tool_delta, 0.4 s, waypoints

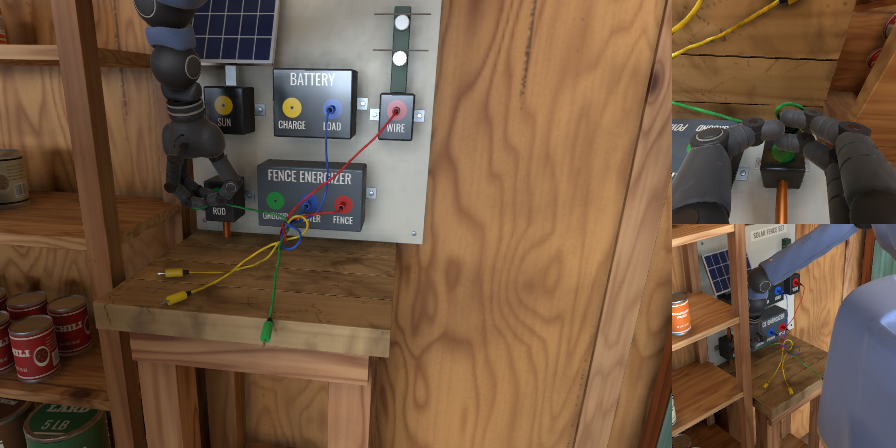R -242 225 860, 6 95 32, -99 0 17, 0, tips 0 -11 159, 15 5 161, -15 0 157. Camera 1093, 1 29 96, 100 -2 0

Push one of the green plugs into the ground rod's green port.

R512497495503500509500t500509494i500490495m500498499
